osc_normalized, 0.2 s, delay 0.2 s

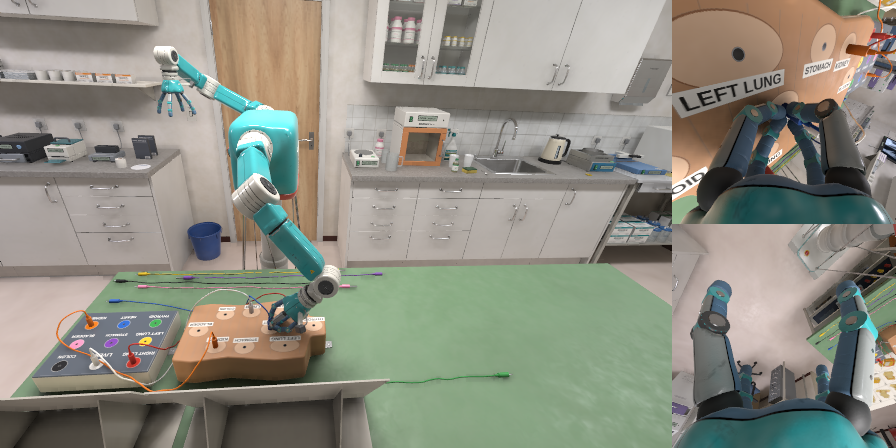R 397 -125 1396, -1 0 -100, 0 100 0, 126, tips 0 -73 123, 72 0 123, 0 72 123, -72 0 123. L -70 690 950, 68 -2 -73, 50 74 44, 4, tips 0 13 121, 7 0 121, 0 -4 120, -15 0 122. Base. Camera -155 1350 1625, -10 -88 -47, -99 9 5

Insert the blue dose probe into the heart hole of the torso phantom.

[0.000, 0.000, 0.000, 0.000, 0.000, 0.000, -1.00, 0.000, 0.000, 0.000, 0.000, 0.000, 0.000, 0.000, 0.000, 0.000, 0.000, 0.000, 0.000, 0.002, 0.001, 0.008, 0.000, 0.000, 0.000, 0.54, 0.000, 0.006, 0.003, 0.012, 0.000, 0.005, 0.000, 0.000, 0.000, -0.008, 0.000, 0.004, 0.000, 0.000, 0.000]
